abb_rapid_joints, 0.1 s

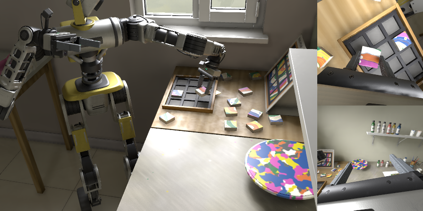R joints 64 31 -24 130 -121 68 9, 432 -43 532, 65 76 -7, 74 -60 31, 110. L joints 88 31 118 101 85 83 150, 143 511 70, 7 -38 -92, -98 -20 0, 53. Torso joints 418. Base. Camera 1419 -150 946, -79 26 -56, 35 94 -6
T_ROB_R: MoveAbsJ [63.8,31.3,-23.9,130.2,-121.4,68.2,8.8], vmax, fine, tool0;
T_ROB_R: g_MoveTo 110.0;
T_ROB_L: MoveAbsJ [88.0,31.5,118.5,100.9,85.1,82.8,150.4], vmax, fine, tool0;
T_ROB_L: g_MoveTo 53.2;
Set_torso [417.7];
Set_base [0.0,0.0,0.0];

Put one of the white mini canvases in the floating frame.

T_ROB_L: MoveAbsJ [89.8,30.9,119.5,106.5,88.5,82.1,154.9], vmax, fine, tool0;
T_ROB_L: g_MoveTo 50.2;
Set_base [-0.2,0.0,0.0];
